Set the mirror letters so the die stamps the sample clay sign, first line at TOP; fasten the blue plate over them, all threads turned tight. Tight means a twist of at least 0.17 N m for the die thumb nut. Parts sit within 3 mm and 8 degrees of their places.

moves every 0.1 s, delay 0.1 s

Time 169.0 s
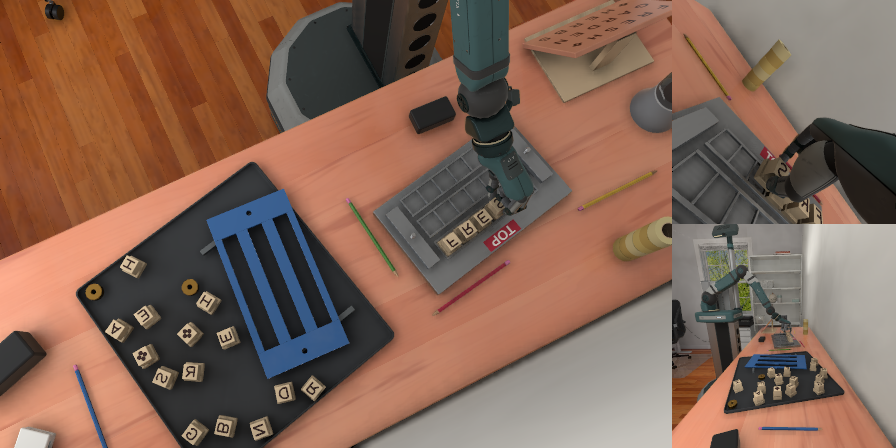C576 R581757326496598482559488420011t515529625i515567625m506544570e540636400

R500501500
R501504500501500500500
R501505501
R500505501
R499504500
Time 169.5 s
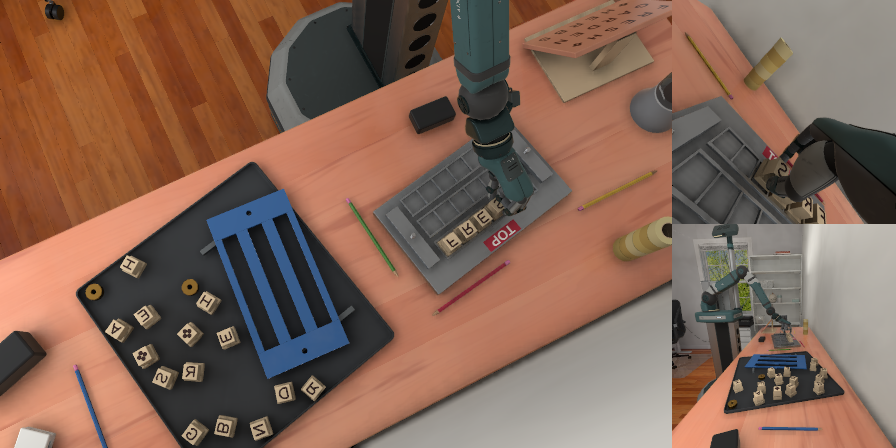C576 R582759326496598483559488420011t515529625i515567625m506544570e540637400

hold
R499500500
R499500500
R499501500502500501500
R500503498505500502500
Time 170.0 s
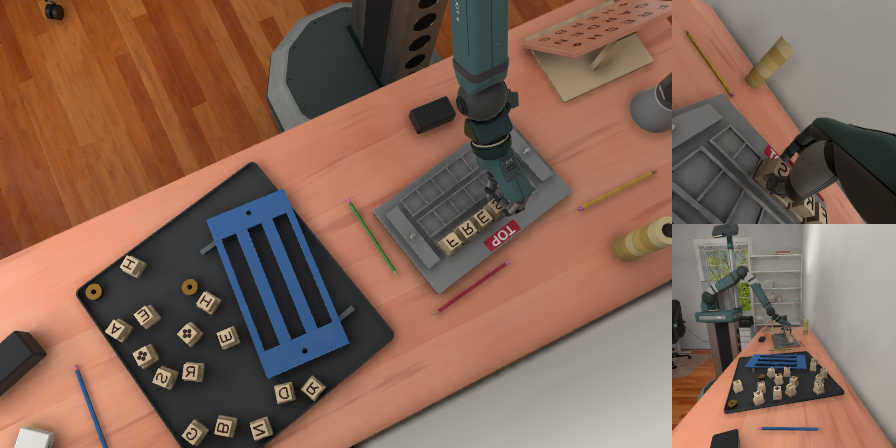C576 R581760326496598483559488420011t515529625i515567625m506544570e540638399

R502503498505500503500
R503503499504499502500
R503502501
hold
hold
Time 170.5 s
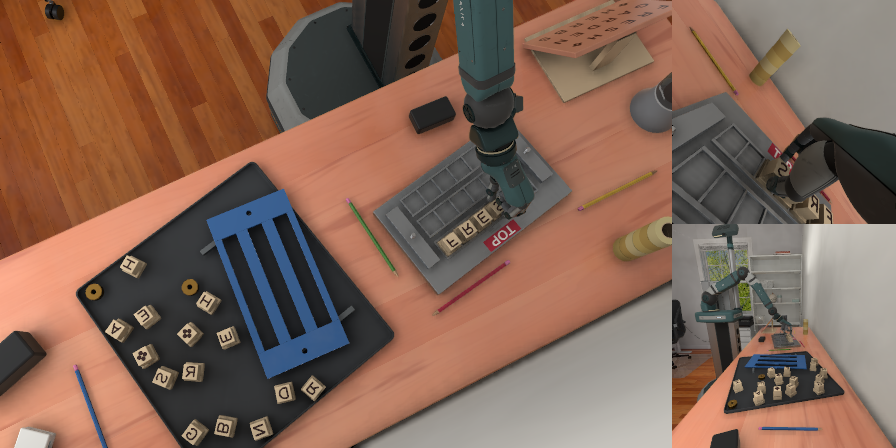C576 R582761326493599489560496420011t514529625i515567625m506544570e541639399

hold
R500497500
R500494500
R500491500500500500500t501503499
R500491500
R500494500
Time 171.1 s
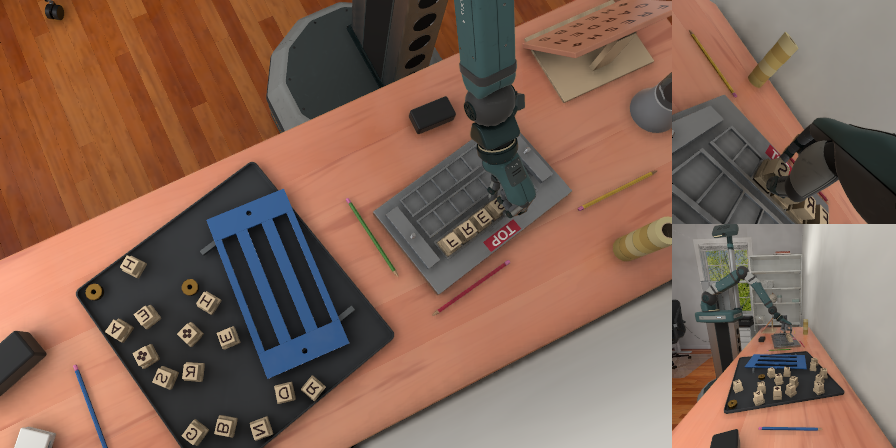C576 R582759326493599489560496420011t515529625i515567625m506544570e541638400

hold
hold
R499501500498500499500
R499502501497500498500
R498503502496500498500
R498503501496500498500
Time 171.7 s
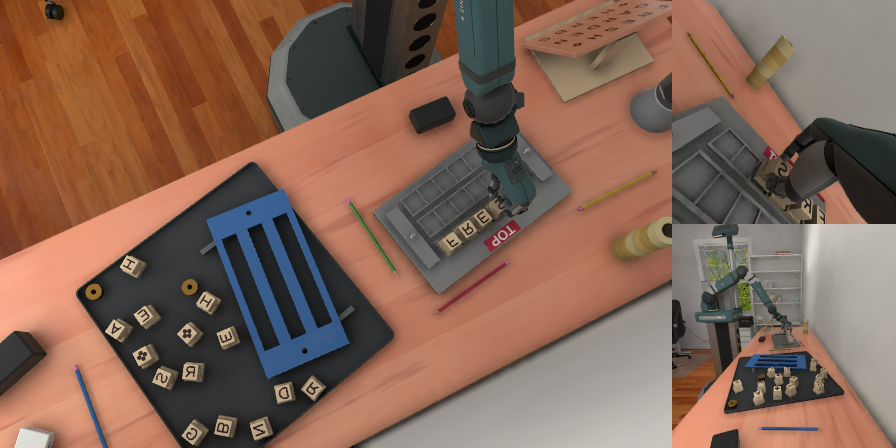C576 R582758326494599487559493420011t515529624i515567625m506544570e541637400

R499503500497500499500
R499504500
hold
R499501500
hold
